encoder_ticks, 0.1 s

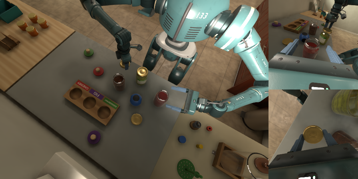R joints 82 59 -93 133 -99 86 -68, 321 -204 933, -1 -1 -100, 62 79 -1, 65. L joints 22 65 -38 115 -47 43 -76, 396 133 991, 16 -95 -26, -99 -16 0, 96. Torso joints 417. Base. Camera 686 62 1571, -35 -18 -92, -52 85 4
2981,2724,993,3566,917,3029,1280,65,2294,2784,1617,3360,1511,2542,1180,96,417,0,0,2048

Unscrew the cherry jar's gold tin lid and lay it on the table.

2918,2714,955,3543,831,2981,1279,54,2293,2800,1632,3366,1529,2551,1181,96,417,0,0,2048
